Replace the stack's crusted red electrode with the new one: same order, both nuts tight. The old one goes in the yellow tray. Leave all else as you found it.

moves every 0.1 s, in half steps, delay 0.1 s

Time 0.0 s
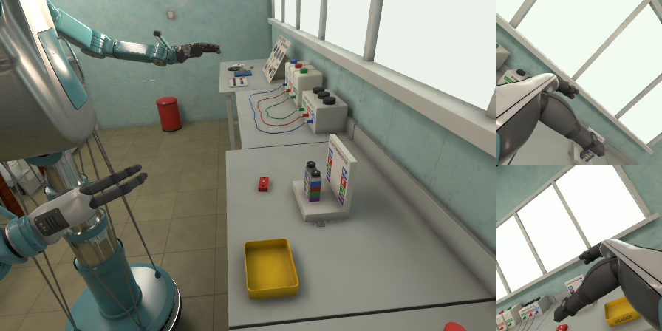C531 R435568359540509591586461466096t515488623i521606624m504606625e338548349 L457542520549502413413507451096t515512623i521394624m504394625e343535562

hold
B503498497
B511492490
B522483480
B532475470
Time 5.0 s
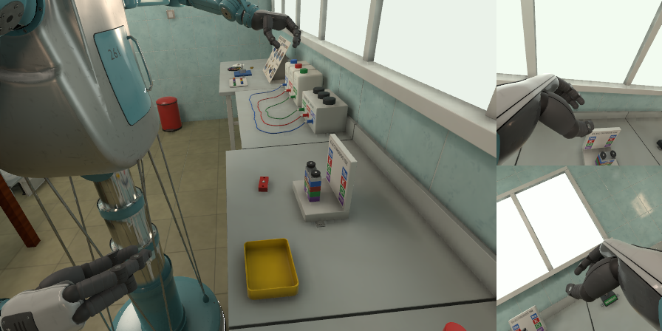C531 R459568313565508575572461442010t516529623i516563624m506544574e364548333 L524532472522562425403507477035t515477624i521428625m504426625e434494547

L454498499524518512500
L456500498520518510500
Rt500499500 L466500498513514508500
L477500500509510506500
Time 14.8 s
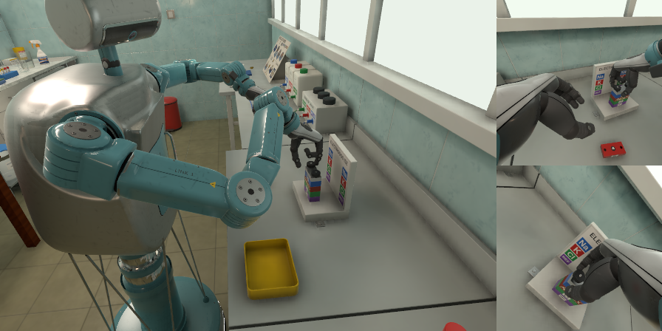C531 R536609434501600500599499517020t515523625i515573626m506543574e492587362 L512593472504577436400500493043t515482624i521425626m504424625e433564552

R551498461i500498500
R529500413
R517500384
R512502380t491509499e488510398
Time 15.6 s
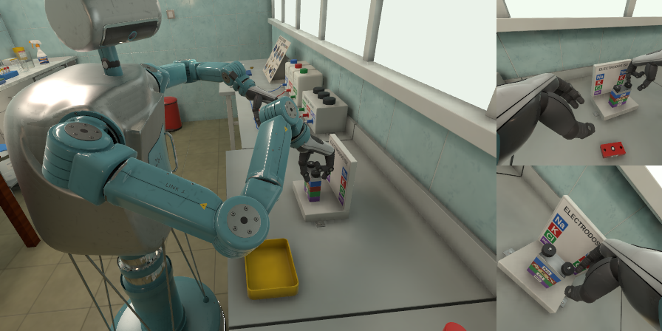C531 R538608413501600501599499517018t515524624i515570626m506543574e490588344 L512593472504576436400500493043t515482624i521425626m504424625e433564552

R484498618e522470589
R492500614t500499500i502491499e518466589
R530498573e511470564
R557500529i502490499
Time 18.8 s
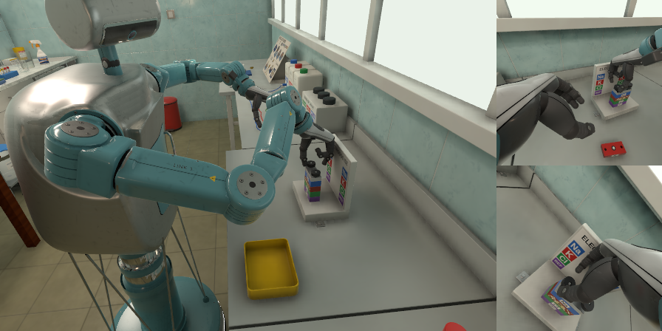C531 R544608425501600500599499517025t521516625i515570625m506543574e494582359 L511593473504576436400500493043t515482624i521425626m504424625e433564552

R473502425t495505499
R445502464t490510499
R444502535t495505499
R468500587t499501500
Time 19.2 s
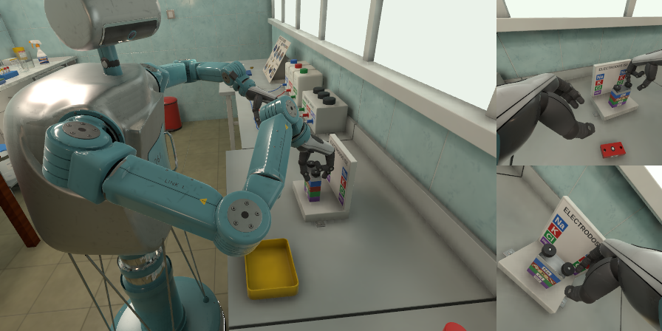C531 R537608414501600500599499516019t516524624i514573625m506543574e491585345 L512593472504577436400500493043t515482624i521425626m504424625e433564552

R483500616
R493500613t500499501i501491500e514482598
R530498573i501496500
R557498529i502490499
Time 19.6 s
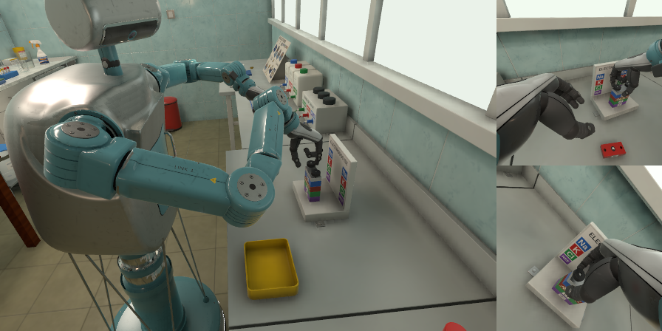C531 R536608433501600500599499516020t515524624i514574626m506543574e493583360 L512593472504577436400500493043t515482624i521425626m504424625e433564552

R555498463i500498500
R532500413
R519502383
R520502377t491509499
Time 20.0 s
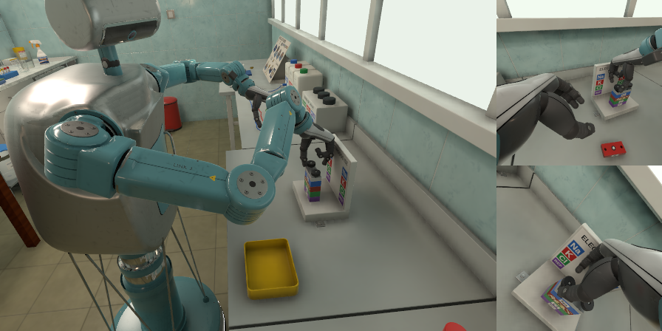C531 R544608425501600500599499517025t520517625i515570626m506543574e494582359 L511593472504576436400500493043t515482624i521425626m504424625e433564552

R508502428t495505499
R510502460t489510499e496494468
Rt493508498
Rt499502500
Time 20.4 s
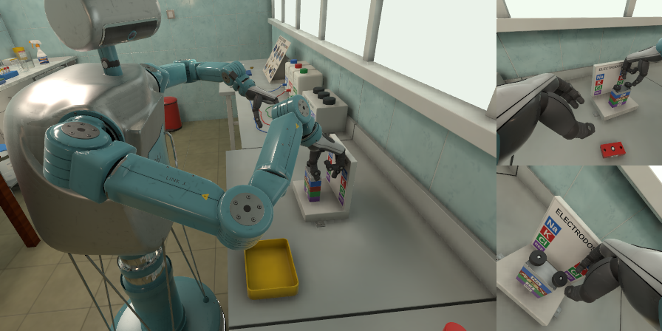C531 R546608412501600500599499516018t515523624i515570626m506543574e492583345 L512593472504576436400500493043t515482624i521425626m504424625e433564552

Rt500499500
hold
R494500499
R465500497
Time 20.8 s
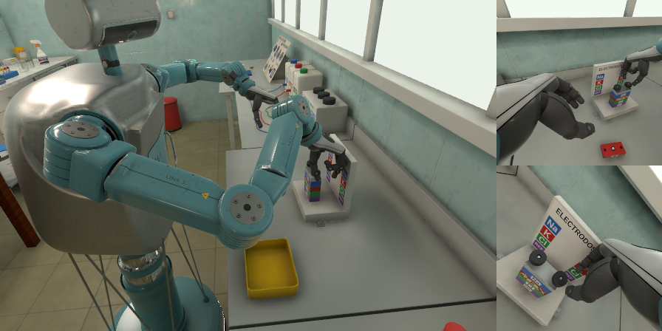C531 R546608412501600500599499517018t515524624i515570626m506543574e492583345 L512593472504576436400500493043t515482624i521425626m504424625e433564552

R436500501
R443500541
R470500586
R484500618
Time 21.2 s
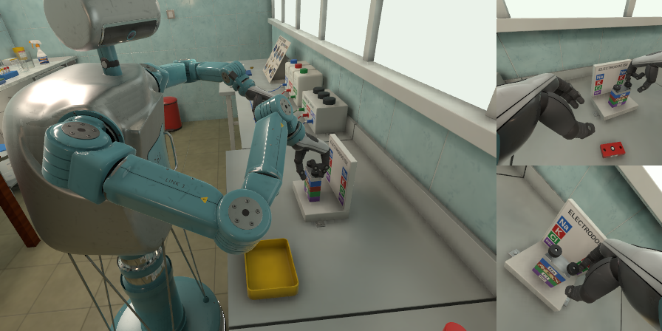C531 R537608416502600500599498515022t515523624i513578626m506543574e491585345 L512593471504577436400500493043t515482624i521425626m504424625e433564552

R493500616i502491499
R530498573
R557500529i502490499e510474533
R557500462i500498499
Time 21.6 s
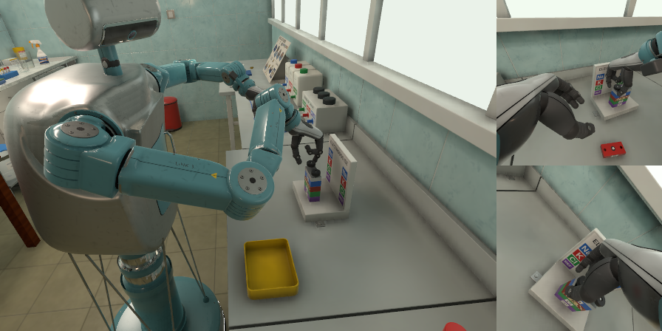C531 R539608435501600500599500516019t515523624i515571626m506543574e493583364 L512593472504576436400500493043t515482624i521425626m504424625e433564552

R533500412
R519500383i500501500
R514502376t491509499
R473502425t496505499
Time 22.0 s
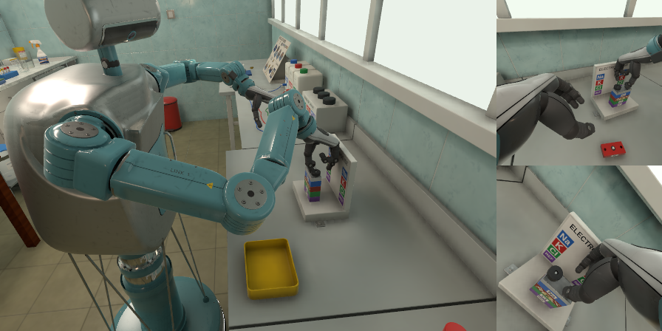C531 R544608417501600501598499517026t525515625i515570625m506543574e492583348 L512593472504576436400500493043t515482624i521425626m504424625e433564552

R445502464t490509499
R445502537t496504499e501504517
R470500586t499501500
R483498616t500500501
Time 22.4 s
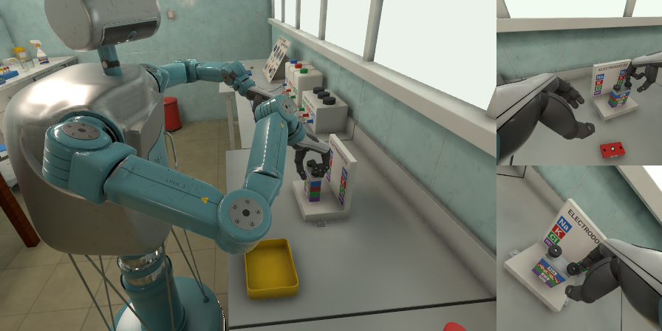C531 R537608416502600500599498515021t515524624i513577626m506543574e491585345 L512593471504577436400500493043t515482624i521425626m504424625e433564552

R492500614i501492499
R528498574
R557500529i502490499
R557498462i500497500
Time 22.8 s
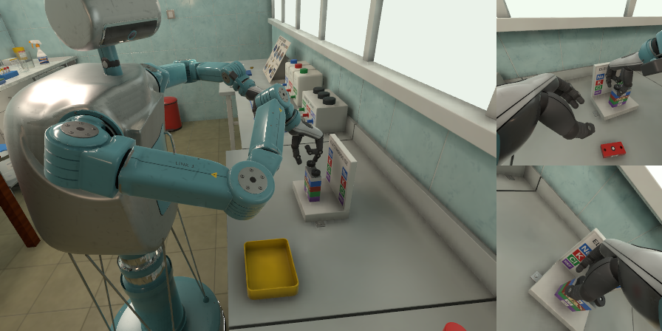C531 R539608435501600500599500516019t515524625i515571625m506543574e493582363 L512593472504576436400500493043t515482624i521425626m504424625e433564552

R533500412i500500501e500500424
R519502383t495502499i500501500
R515502378t488509498
R473502425
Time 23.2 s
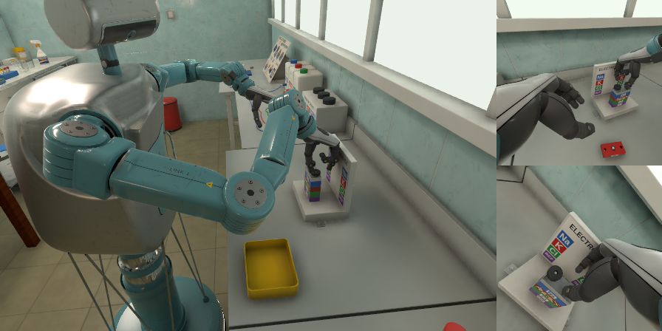C531 R545607420501600501599499517023t525519625i515570625m506543574e493582353 L512593472504576436400500493043t515482624i521425626m504424625e433564552

R445500464t490509499
R445502534t496505499
R470500586t500501500
R483500616e518488599
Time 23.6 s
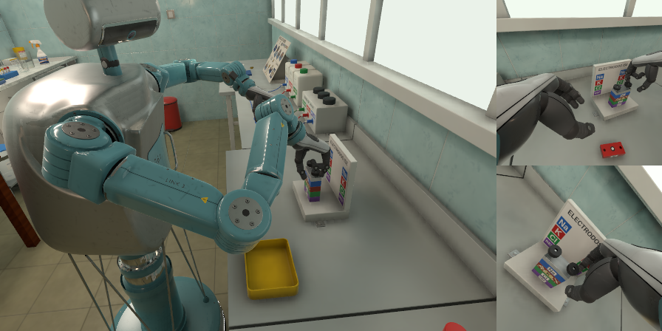C531 R536608419501600500599499516021t515524624i514577626m506543574e492585349 L512593471504577436400500493043t515482624i521425626m504424625e433564552

R492500614i502492500e514482598
R528498574t500499500i501496500
R557500529i502491499
R557498462i500498499
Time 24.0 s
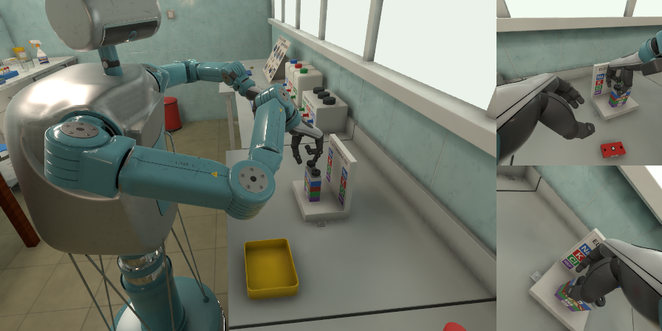C531 R539608435501600500599500516018t515524624i515571626m506543574e494582363 L512593472504576436400500493043t515482624i521425626m504424625e433564552

R533500412
R519500383t495502500i500501500
R514502379t491510500e486508395
R472502426t495505500
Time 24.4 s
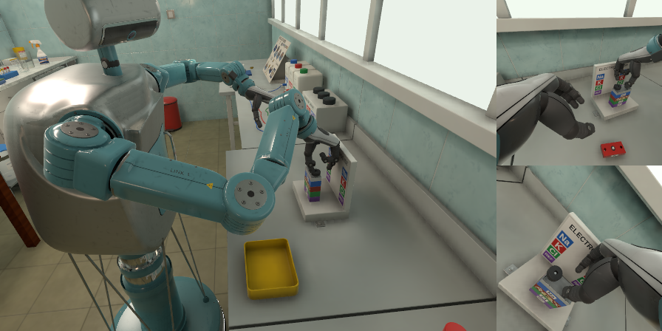C531 R545607420501600501598499517023t524519625i516570625m506543574e493582353 L512593472504576436400500493043t515482624i521425626m504424625e433564552

R444502462t490509499
R445502534t495505499
R470500586t499501500
R484500618t500499500
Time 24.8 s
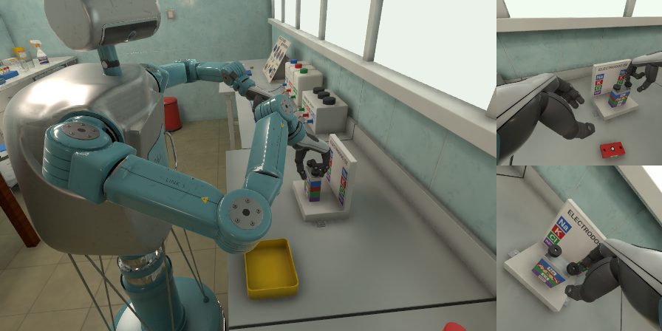C531 R537607416501600500599498516021t515524624i514577626m506543574e491585344 L512593471504577436400500493043t515482624i521425626m504424625e433564552

R493500610i501493500
R529498571i500496500e509476568
R559500525i501491500
R557500462i500498500
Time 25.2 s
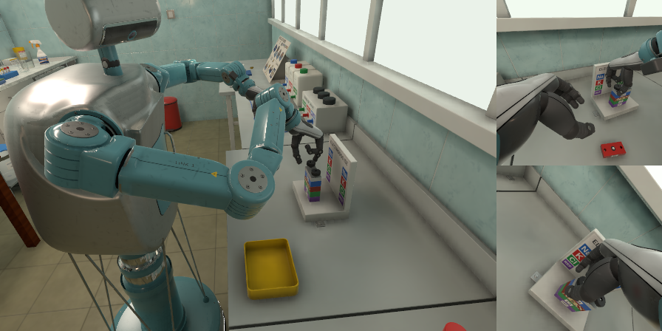C531 R539607435501600500599500517019t515523624i515571626m506543574e493582363 L512593472504576436400500493043t515482624i521425626m504424625e433564552

R532500413
R518500381
R512502380t492510499
R472502426t495505499e483510425
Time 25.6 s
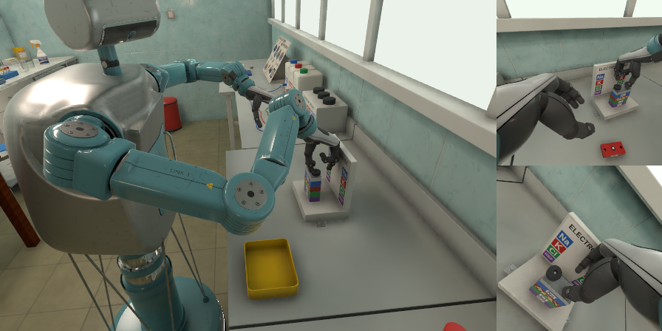C531 R545607419501600501598499517025t523517625i515570626m506543574e493582353 L512593472504576436400500493043t515482624i521425626m504424625e433564552

R444502470t491512499e487510457
R445502537t499503500e502506519
R470500586t501500500
R483500616
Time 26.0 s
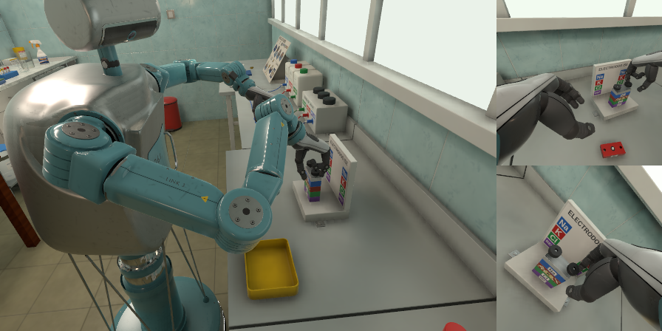C531 R537607417502600500599498516021t514524624i514577626m506543574e491584344 L512593472504577436400500493043t515482624i521425626m504424625e433564552

R493500610i501493499
R528498574i501497499
R558500526i501491499
R557498459i500498500
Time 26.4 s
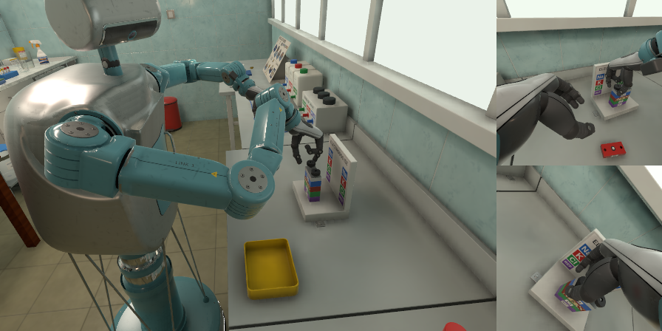C531 R539608435501600500599500517018t515524624i516571625m506543574e493582363 L512593472504576436400500493043t515482624i521425626m504424625e433564552

R533500412i499500500e500500424
R519502383
R512502383t493510499
R472502426t495505499
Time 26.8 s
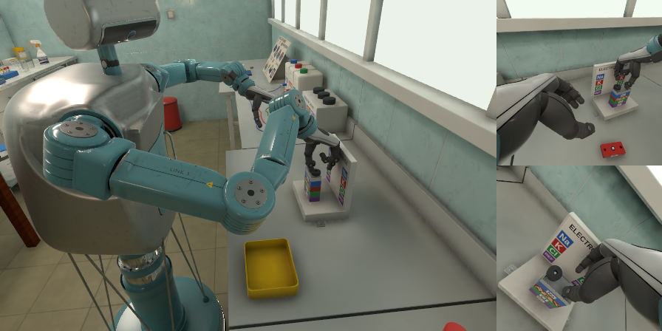C531 R545607419501600501598499517025t523517625i515570625m506543574e493581352 L512593472504576436400500493043t515482624i521425626m504424625e433564552

R445502467t491511499
R445502537t499503499
R468500587t501500500
R484498615i501497500e518486599
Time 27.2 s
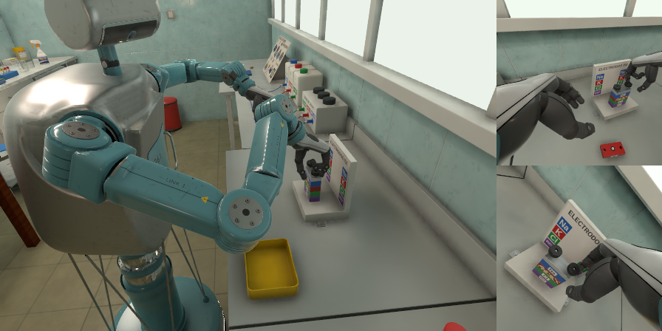C531 R537607417501600500599498516021t514524624i513578626m506543574e491585345 L512593472504577436400500493043t515482624i521425626m504424625e433564552

R492500609i502493499e513482596
R515498569i501496500
R532500526i501491499
R529500483i500498500
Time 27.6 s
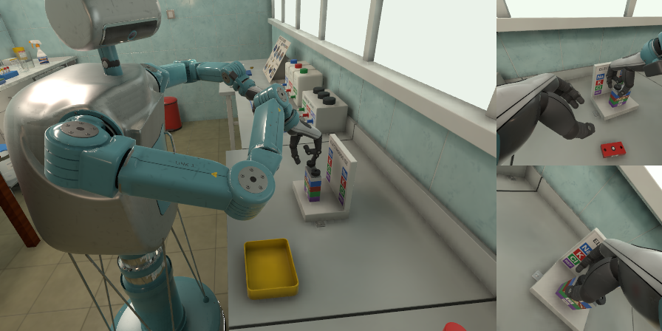C531 R537607435501600500599500517019t515523624i515571625m506543574e494582363 L512593472504576436400500493043t515482624i521425626m504424625e433564552

R511502464
R500500470
hold
hold
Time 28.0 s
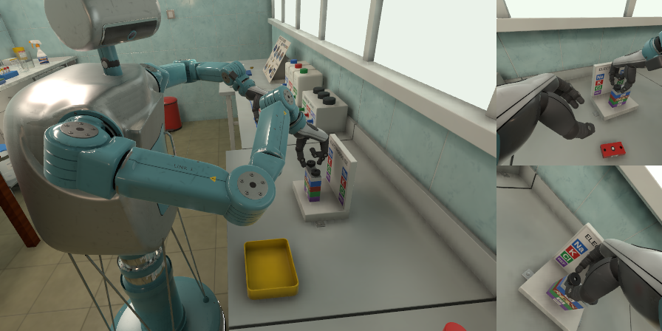C531 R540607430501600500599499517018t515523624i515570625m506543574e494582359 L512593472504576436400500493043t515482624i521425626m504424625e433564552

hold
hold
Rt501505500i500495500
Rt501510500
Rt500504500i500495500
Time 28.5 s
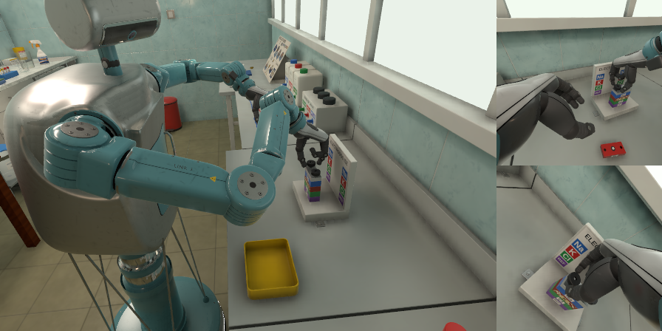C531 R540608430501600500599499517015t515526624i515568625m506543574e494582359 L512593472504576436400500493043t515482624i521425626m504424625e433564552

Rt500499500i500495500
Ri500495500
Rt500507498i500495498m500500499
R500498500500496500500t501515497i501491497m500500497
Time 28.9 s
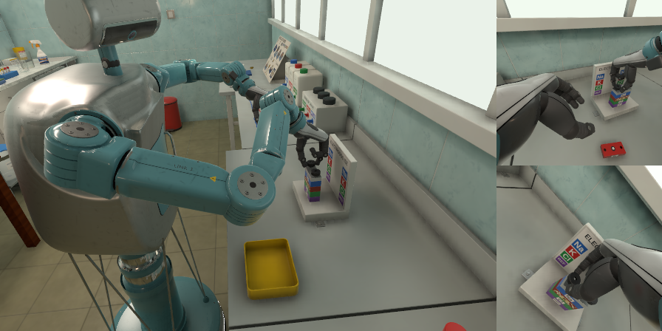C531 R540608430501600500599499517013t515526625i515563626m506543574e494582359 L512593472504576436400500493043t515482624i521425626m504424625e433564552

R500494500500488500500t502519495i502488495
R500490500500482500500i502487496m500500497
R500488500500480500500i502486495m500500497
R500486500500482500500i502486496m500500497
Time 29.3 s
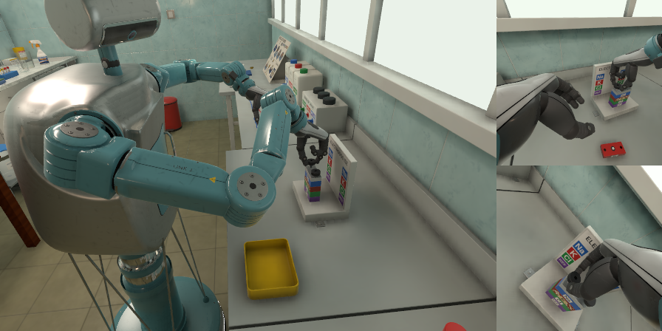C531 R540606430501600500596499527009t515529624i515563625m506544570e494581357 L512593472504576436400500493043t515482624i521425626m504424625e433564552

R500486500500482500500t501516496m500500497
R500488500500482500500
R500490500500482500500m500500497
R500494500
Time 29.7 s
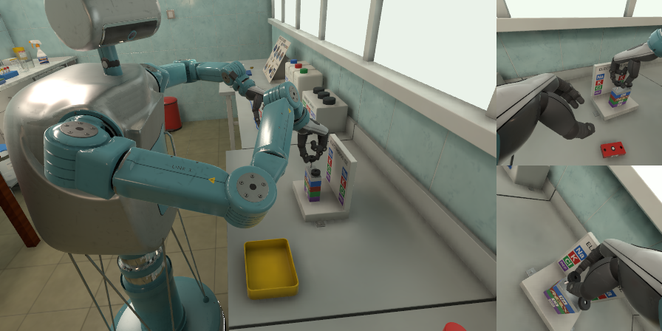C531 R540603430501600500592499538009t515530624i515564625m506544567e494580355 L512593472504576436400500493043t515482624i521425626m504424625e433564552

R500496500500496500500i503484495m500500497
hold
hold
Rm500501498
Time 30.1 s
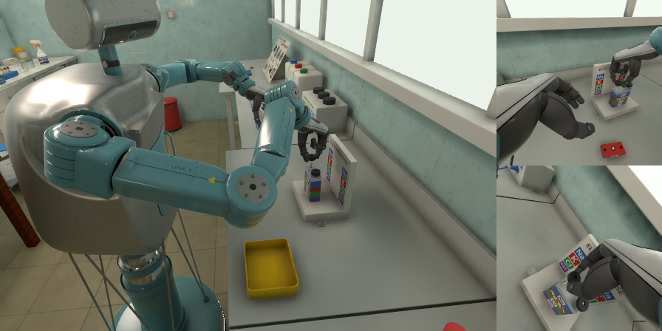C531 R540603430501600500591499542009t515530624i516564625m506544564e494580355 L512593472504576436400500493043t515482624i521425626m504424625e433564552

R494502499500502500500
R482502499501508502500
R462506499501512502500
R442514496500518500500e495514496
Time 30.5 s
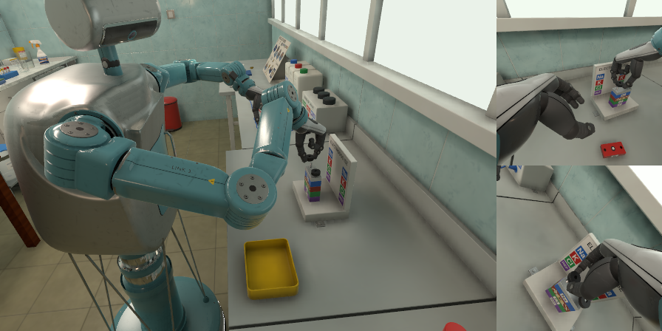C531 R537603430500600501592499538010t515530624i516564625m506545563e494580355 L512593472504576436400500493043t515482624i521425626m504424625e433564552

R435532497499516498500
R439556499
R447580500500500503500
R454594499500494503500
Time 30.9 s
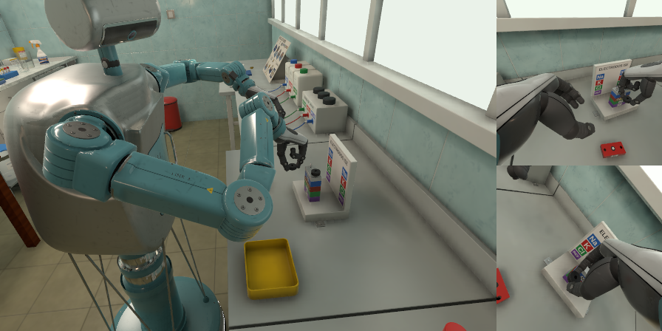C531 R524612429501600500595499531010t515530624i516564625m506545563e492586353 L512593472504576436400500493043t515482624i521425626m504424625e433564552

R461594502500492500500
R470584500500492500500e475536481
R480568500500494500500
R490552500
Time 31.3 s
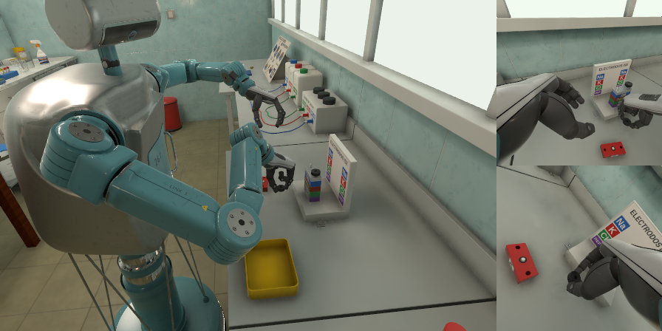C531 R517630429501600500594499535010t515530624i516564625m506545563e486596349 L512593472504576436400500493043t515482624i521425626m504424625e433564552

R497536500
R500522500
R500512500
hold
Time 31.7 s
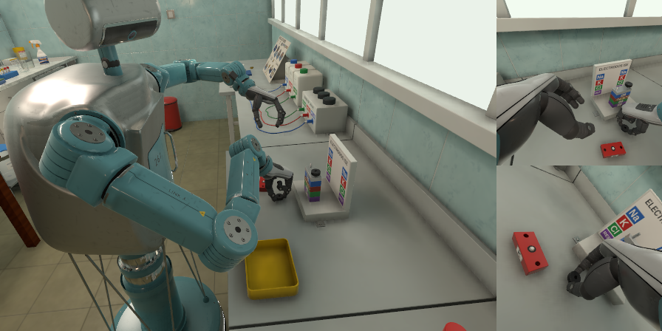C531 R516637430501600500593499536010t515530624i516564625m506545563e483600348 L512593472504576436400500493043t515482624i521425626m504424625e433564552

hold
Rt501512497i501487496
Rt501504499i501495499
Rt500499500i500501500
